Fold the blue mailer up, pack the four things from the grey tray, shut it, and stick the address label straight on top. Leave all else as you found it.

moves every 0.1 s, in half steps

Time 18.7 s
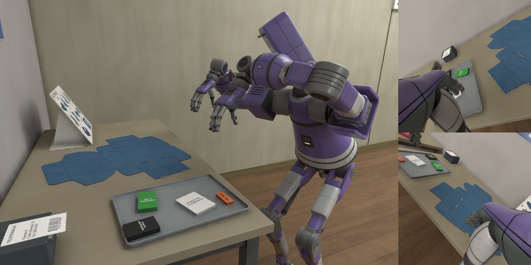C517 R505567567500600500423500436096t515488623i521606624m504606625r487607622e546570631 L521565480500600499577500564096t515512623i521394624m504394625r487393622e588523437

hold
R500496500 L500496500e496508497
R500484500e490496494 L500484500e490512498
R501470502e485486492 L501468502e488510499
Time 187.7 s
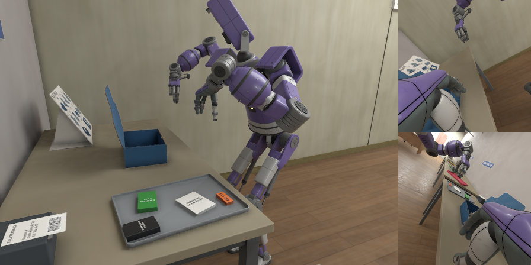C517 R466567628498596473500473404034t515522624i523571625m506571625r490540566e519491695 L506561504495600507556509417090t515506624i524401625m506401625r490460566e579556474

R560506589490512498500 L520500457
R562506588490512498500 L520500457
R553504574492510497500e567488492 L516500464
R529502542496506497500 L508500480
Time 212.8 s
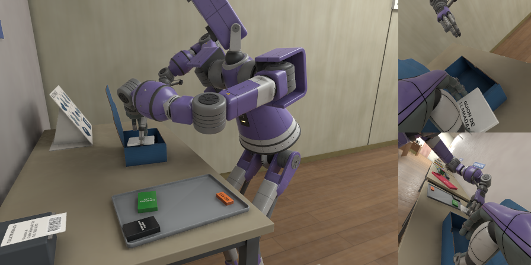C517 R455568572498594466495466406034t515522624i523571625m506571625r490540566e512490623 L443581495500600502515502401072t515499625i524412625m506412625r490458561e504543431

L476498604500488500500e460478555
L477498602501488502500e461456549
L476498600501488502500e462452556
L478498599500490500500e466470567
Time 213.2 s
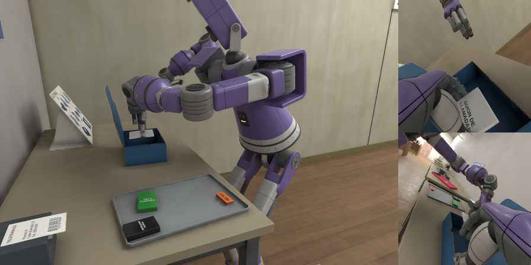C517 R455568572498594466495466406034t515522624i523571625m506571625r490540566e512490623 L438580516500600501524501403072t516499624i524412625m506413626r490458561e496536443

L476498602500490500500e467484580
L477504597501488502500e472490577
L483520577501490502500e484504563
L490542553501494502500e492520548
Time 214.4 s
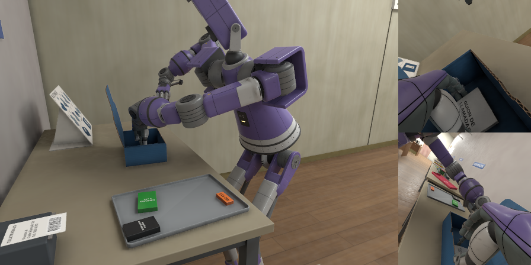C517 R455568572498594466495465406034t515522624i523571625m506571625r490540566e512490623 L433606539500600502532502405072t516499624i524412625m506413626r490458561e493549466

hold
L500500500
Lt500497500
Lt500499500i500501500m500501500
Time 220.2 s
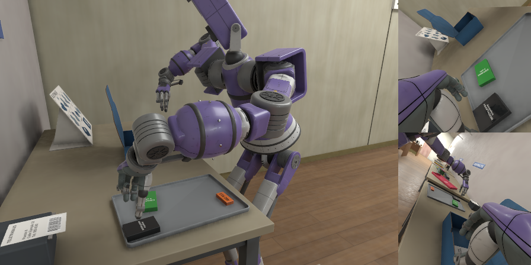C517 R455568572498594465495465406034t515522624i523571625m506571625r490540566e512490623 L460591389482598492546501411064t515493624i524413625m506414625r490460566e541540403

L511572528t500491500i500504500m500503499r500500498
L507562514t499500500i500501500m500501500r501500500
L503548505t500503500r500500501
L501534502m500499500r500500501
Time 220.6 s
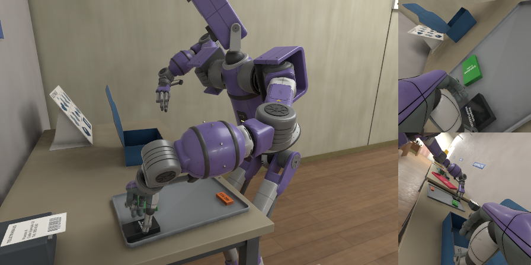C517 R455568572498594465495465406034t515522624i523571625m506571625r490540566e512490623 L462604393482598492546501411060t515490624i524415626m506415625r490460566e544546404

L500520500m500499500
hold
hold
Lt500496500i500503500m500503500
Lt500494500i500505500m500505500
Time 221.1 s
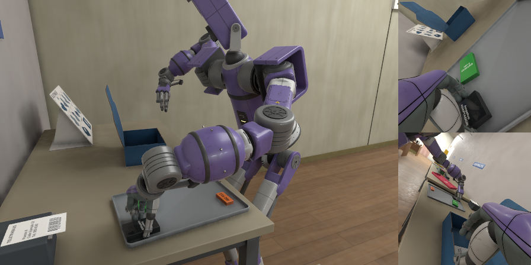C517 R455568572498594465495465406034t515522624i523571625m506571625r490540566e512490623 L462606393481598492546502411061t515491624i524415625m506415625r490460566e543548405

Lm500505500
Lt500495500i500505500m500505500
Lt500496500i500505500m500505500
Lt500501500i500505500m501500500
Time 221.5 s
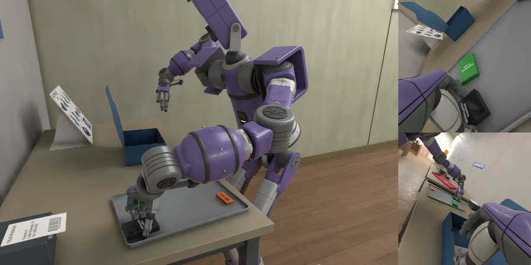C517 R455568572498594465495465406034t515522624i523571625m506571625r490540566e512490623 L462606393481598492546502411051t515486624i523420625m506421625r490460566e543548405

Li500505500m500499500
Li500505500
Lt500496500i500501500m500502500
Lt500491499i500502499m500505499r500500498
Lt501487499i500504500m500506499r500500497
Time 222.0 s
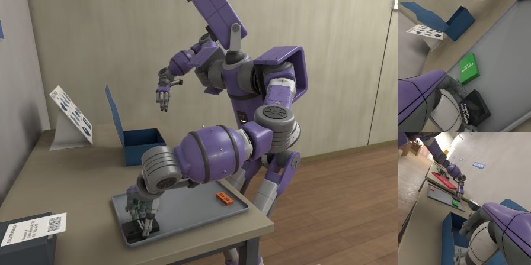C517 R455568572498594465495465406034t515522624i523571625m506571625r490540566e512490623 L462606393481598492546502411050t515486624i524421625m506421625r490460566e543548405

Li500505500r500500497
Lt500488499i500507500m500506499r500500497
Lm500507499r500500497
Lr500500497
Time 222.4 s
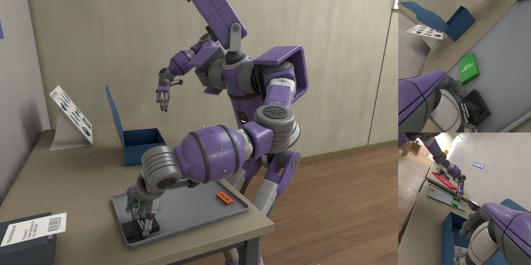C517 R455568572498594465495465406034t515522624i523571625m506571625r490540566e512490623 L462606393481598492546502411049t515485624i524421626m507421625r490460562e543548405

Lr500500497
hold
L500500500t501488499r500499497
L501488497
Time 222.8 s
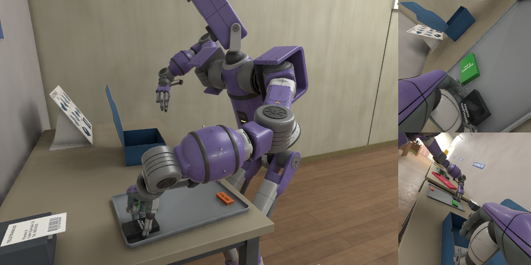C517 R455568572498594465495465406034t515522624i523571625m506571625r490540566e512490623 L462606393481598492546502411049t515485624i524422626m507422625r490459558e543548405

L504472494
L502448495i499506499r500499499
L500434500e512466488
L496426515e514464487
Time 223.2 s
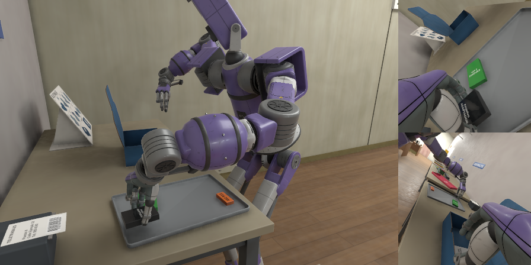C517 R455568572498594466495465406034t515522624i523571625m506571625r490540566e512490623 L462595392481598492546501411049t515486625i524422626m507422625r490458556e545543403

L494430534e515470489
L490446558500504500500e513482494
L487464575500506500500e507490497
L483476590502506499500e502496499
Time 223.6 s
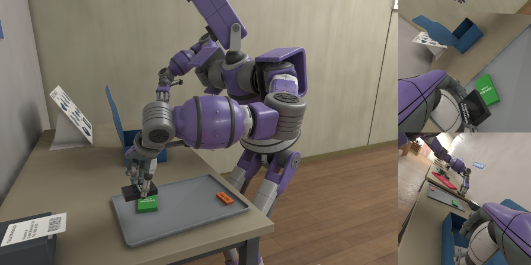C517 R455568572498594466495465406034t515522624i523571625m506571625r490540566e512490623 L460585405481598492544501410049t515486625i524422625m507422625r490458556e547539401

L481482604503508501500e494498501
L481484609501508502500e490498502
L482484611500508500500e480498505
L481484609502508499500e475498508
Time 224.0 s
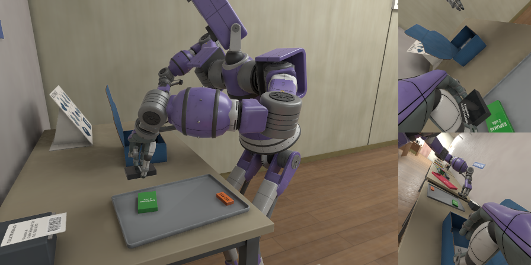C517 R455568572498594466495466406034t515522624i523571625m506571625r490540566e512490623 L456582427481598493539501408049t515486625i524422625m507422625r490458556e545538402

L480484611502508499500e463496511
L479484610500506500500e458494513
L480484611500506500500e455496517
L481486609503508501500e450498521
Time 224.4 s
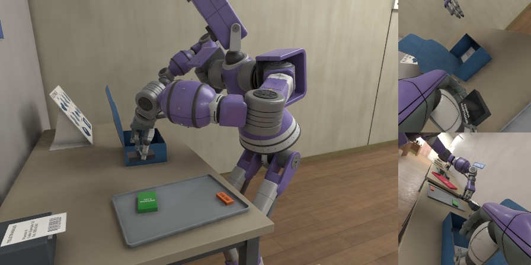C517 R455568572498594466495465406034t515522624i523571625m506571625r490540566e512490623 L452578450481598494535501406049t515486625i524422625m507422625r490458556e537537405

L480486611503508501500e445492524
L478490608
L479490610500502500500
L479494610
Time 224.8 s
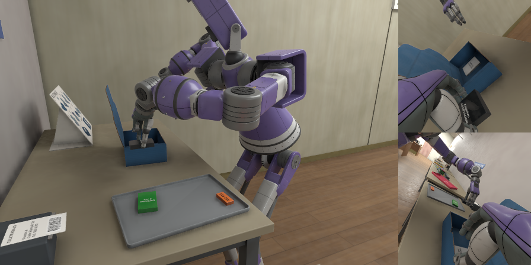C517 R455568572498594466495466406034t515522624i523571625m506571625r490540566e512490623 L447576473481598495532501405049t515486625i524422625m507422625r490458556e525536410

L478496612
L478496612
L478496608e436488557
L478496608e440486560
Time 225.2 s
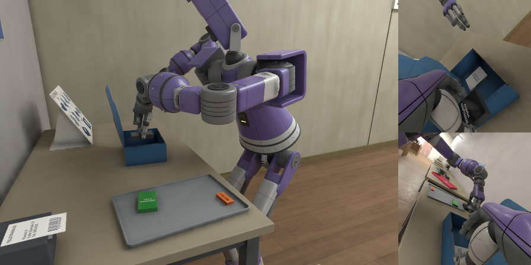C517 R455568572498594466495466406034t515522624i523571625m506571625r490540566e512490623 L443576495481598495532501405049t515486625i524422625m507422625r490458556e511535421

L477496610e440488569
L478498612e442494574
L479496605e449494575
L487498566e470496548
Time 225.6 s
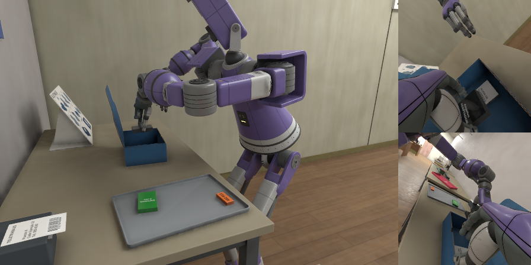C517 R455568572498594466495465406034t515522624i523571625m506571625r490540566e512490623 L438575517481598495532501405049t515486625i524422625m507422625r490458556e499533436

L494496525
hold
hold
L500500500
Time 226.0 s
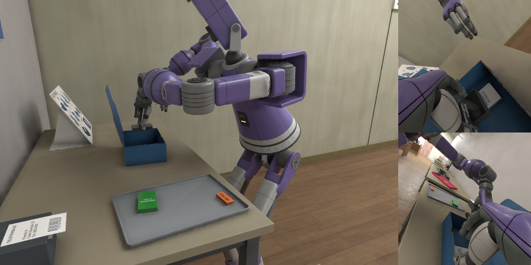C517 R455568572498594466495466406034t515522624i523571625m506571625r490540566e512490623 L438575518480598495532502405049t515486625i524422625m507422625r490458556e498532438

hold
L500522500
L500560500
L500588500
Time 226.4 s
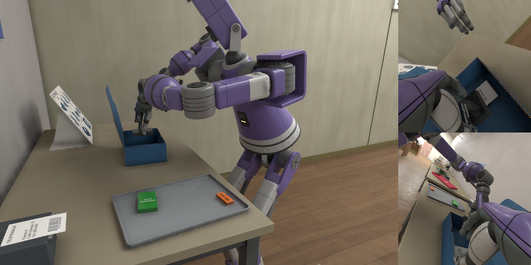C517 R455568572498594466495465406034t515522624i523571625m506571625r490540566e512490623 L438580518480598495532502405049t515486625i524422625m507422625r490458556e498536439

L500596500
L502592499e510546506
L502580499e510544506
L502564499e511550510
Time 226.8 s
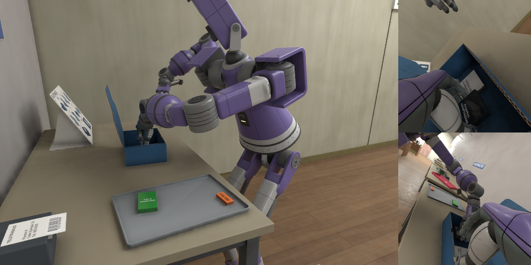C517 R455568572498594466495466406034t515522624i523571625m506571625r490540566e512490623 L438601518480598495532502405049t515486625i524422625m507422625r490458556e500546440

L500550500e511548510
L500526500
Lt502487498r500499499
hold
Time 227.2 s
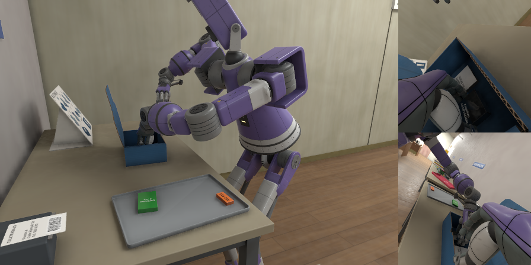C517 R455568572498594466495465406034t515522624i523571625m506571625r490540566e512490623 L438606518480598495532502405048t516485625i524422625m507422625r490457556e502552441

hold
hold
L500500500t500491499i500504500m499504499
Lt500497500i500502500m500501500
Lt500501500i500499500m500499500
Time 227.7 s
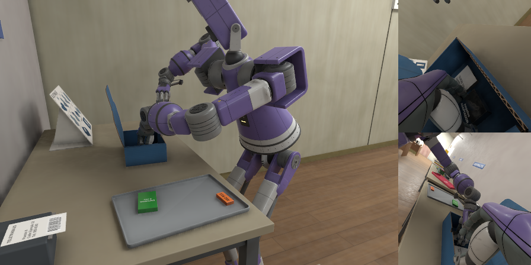C517 R455568572498594466495465406034t515522624i523571625m506571625r490540566e512490623 L438606518480598495532502405049t517486625i524421626m506422626r490457555e502552441

Lt500501500i500499500
Lt500502500i500498500m500498500
Lt500502500i500498500m500498500
Lt500505500i500495500m500494500r500501502
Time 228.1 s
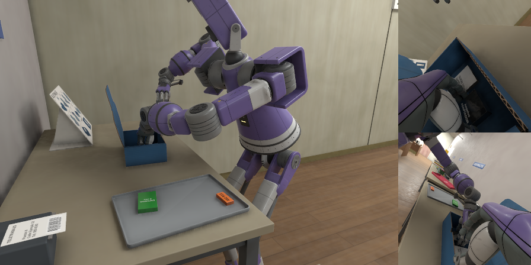C517 R455568572498594466495465406034t515522624i523571625m506571625r490540566e512490623 L438606518480598495532502405053t517488625i524420626m507420626r490457555e502552441

Lt499504500r500501505
Lr500501506
Lr500501505
Lt499500500r500501505
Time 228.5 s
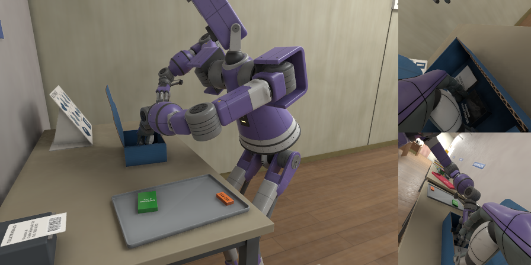C517 R455568572498594465495465406034t515522624i523571625m506571625r490540566e512490623 L438606518480598495532502405062t516492625i524415626m507414626r490458561e502552441

Lr500501504
Lr500501503
hold
hold
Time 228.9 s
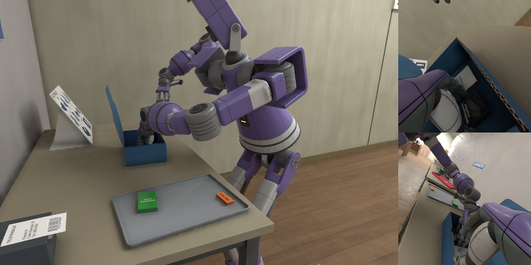C517 R455568572498594465495465406034t515522624i523571625m506571625r490540566e512490623 L438606518480598495532502405062t515492625i524415626m507414626r490460566e502552441

L500466500t500504500i500495500m500496500
L500432500
L498408501t500504500
L498408496
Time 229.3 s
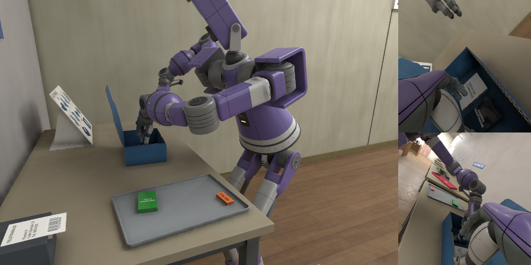C517 R455568572498594465495465406034t515522624i523571625m506571625r490540566e512490623 L438592518480598495532502405070t515496625i524410626m507411626r490460566e500547440

L502408486
L505418469e504452471
L510436447
L514460427
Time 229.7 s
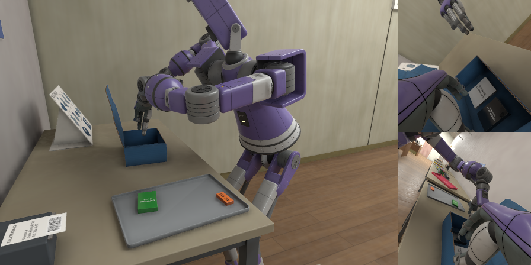C517 R455568572498594465495465406034t515522624i523571625m506571625r490540566e512490623 L440577510480598495532502405071t515496625i524410626m507411626r490460566e501538434

L519484409
L521496395
L523504390
L524504387e566502438
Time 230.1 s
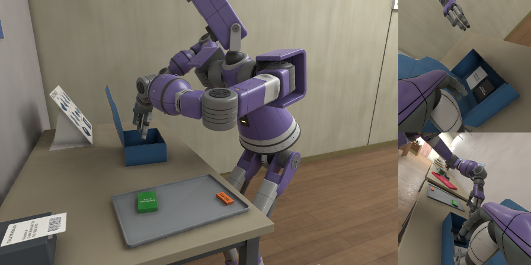C517 R455568572498594465495465406034t515522624i523571625m506571625r490540566e512490623 L443576492480598495532502405071t515496625i524410626m507411626r490460566e512539421

L524504387e566500444
L523502390e565500451
L525504393500496500500e564504458
L524504407502490499500e561502465
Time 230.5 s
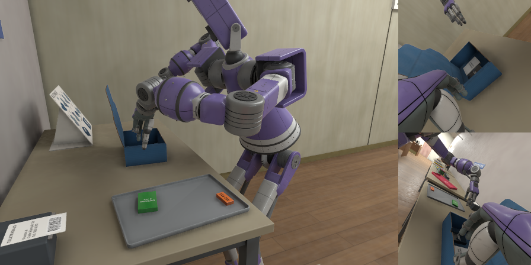C517 R455568572498594465495465406034t515522624i523571625m506571625r490540566e512490623 L448576469480598495533502406071t515496625i524410626m507411626r490460566e526539410

L520504426503478496500
L515502447503468496500
L511502457503462496500
L513502458505460496500
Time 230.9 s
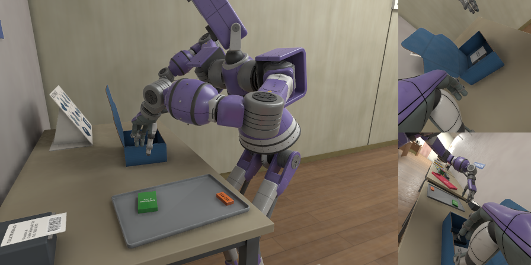C517 R455568572498594465495465406034t515522624i523571625m506571625r490540566e512490623 L452577456483598494551504414071t515496625i524410626m507411626r490460566e536539405

L515502457505460496500
L515502457505462497500
L513502458505462497500
L515502457505460497500
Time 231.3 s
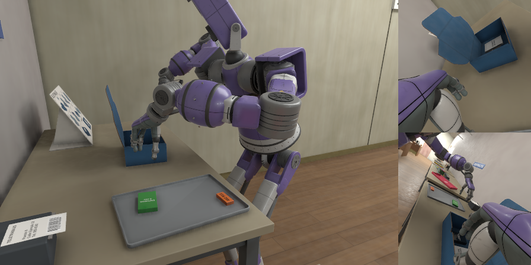C517 R455568572498594465495465406034t515522624i523571625m506571625r490540566e512490623 L456577446487599494576505435071t515496625i524410626m507411626r490460566e545539402

L515502457505460496500
L515504457505462496500
L515502457505462497500e533490491
L515502457505460497500
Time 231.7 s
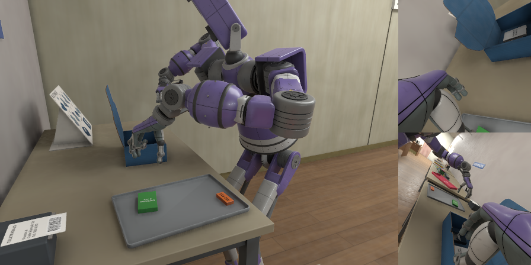C517 R455568572498594466495465406034t515522624i523571625m506571625r490540566e512490623 L459578437491599495591506458071t515496625i524410626m507411626r490460566e552538400

L515502457505460497500
L515502457505460496500
L515502457505462496500
L515502457505462496500
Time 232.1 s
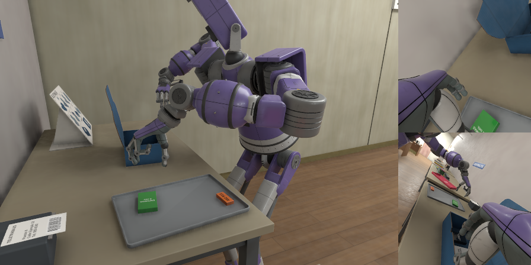C517 R455568572498594465495465406034t515522624i523571625m506571625r490540566e512490623 L462578428495600497599504486071t515496625i524410626m507411626r490460566e558537399

L517504457505460497500
L517502457504460498500
L515502457503460496500
L514502460505464496500
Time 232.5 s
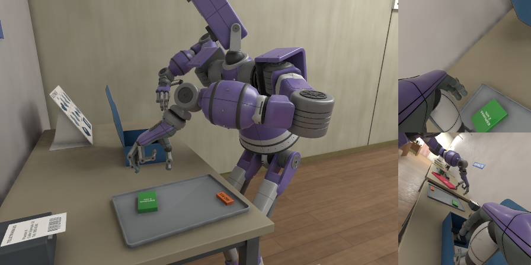C517 R455568572498594465495465406034t515522624i523571625m506571625r490540566e512490623 L466579419498600499599502515071t515496625i524410626m507411626r490460566e562537399

L509502473504476498500
hold
hold
hold
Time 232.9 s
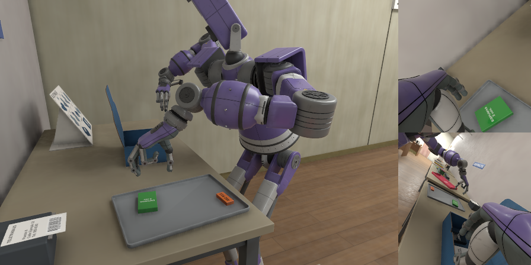C517 R455568572498594465495465406034t515522624i523571625m506571625r490540566e512490623 L467579417498600500598502522071t515496625i524410626m507411626r490460566e563537399

L484536512
L471572523e470530507
L465592530e461538512
L470584525
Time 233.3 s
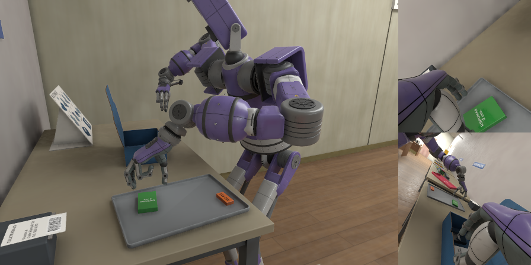C517 R455568572498594466495465406034t515522624i523571625m506571625r490540566e512490623 L462591421499600500598501522071t515496625i524410626m507411626r490460566e558542400

L480574518
L491562509
L497548504
L500534500
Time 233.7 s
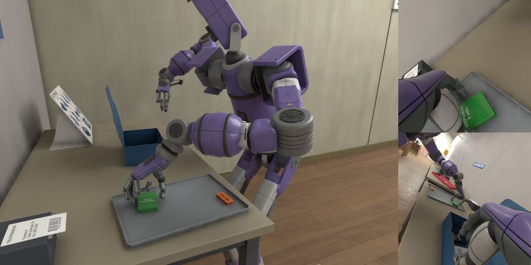C517 R455568572498594466495465406034t515522624i523571625m506571625r490540566e512490623 L459605423499600500598501521071t515496625i524410626m507411626r490460566e555549403

L500518500
hold
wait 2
Lt500496500i500504500m500505500
hold
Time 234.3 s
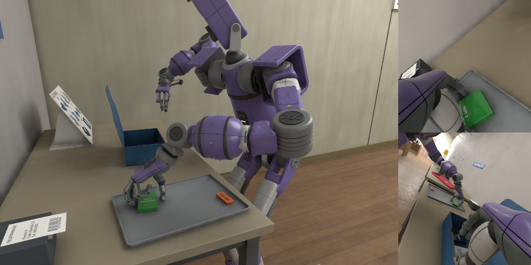C517 R455568572498594466495465406034t515522624i523571625m506571625r490540566e512490623 L459606423498600500598502521069t515496625i524411626m507412626r490460566e555550403

Lt500496500i500504500m500505500
Lt500496500i500504500m500505500
Li500504500m500505500
Lt500497500i500504500m500505500
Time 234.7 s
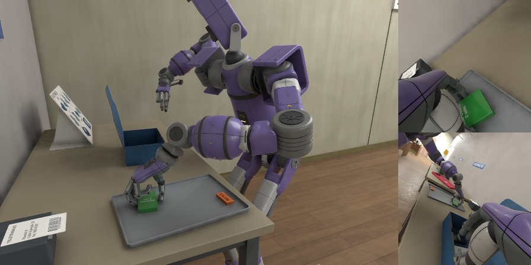C517 R455568572498594465495465406034t515522624i523571625m506571625r490540566e512490623 L459606423498600500598502521058t515491625i524417626m507419626r490460566e555550403

Lt500496500i500505500m500506500
Lt500496500i500505500m500506500
Lt500501500i500505500m500501500
Li500506500
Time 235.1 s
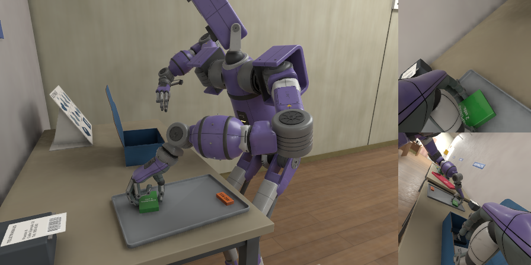C517 R455568572498594465495465406034t515522624i523571625m506571625r490540566e512490623 L459606423498600500598502521052t515490625i524422626m507423626r490460566e555550403

Lt500498500i500501500m500503499
Lt500493500m500504499r500500498
Li500500499r500500497
Li500502499r500500497
